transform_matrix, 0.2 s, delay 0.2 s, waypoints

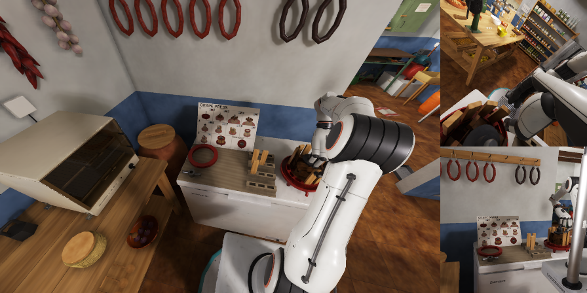R 521 -199 1059, -2 0 -100, -99 -14 2, 37, tips 21 37 176, 33 95 178, 9 96 178, -14 57 86, -31 57 79. Base. Head 12 46. Camera 21 171 1637, 68 14 -72, 20 -98 0
matrix: 0.142 -0.990 -0.018 0.521 -0.990 -0.142 0.004 -0.199 -0.007 0.017 -1.000 1.059; gripper: 0.037; thumb: 0.021 0.037 0.176; index: 0.033 0.095 0.178; middle: 0.009 0.096 0.178; ring: -0.014 0.057 0.086; little: -0.031 0.057 0.079
base: 0.000 0.000 0.000
head: 0.205 0.806

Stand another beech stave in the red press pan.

matrix: 0.808 -0.589 -0.008 0.526 -0.589 -0.808 -0.014 -0.127 0.002 0.016 -1.000 1.079; gripper: 0.038; thumb: 0.021 0.036 0.176; index: 0.033 0.096 0.178; middle: 0.009 0.097 0.178; ring: -0.014 0.058 0.094; little: -0.031 0.057 0.084
base: 0.000 0.000 -0.001
head: 0.204 0.806
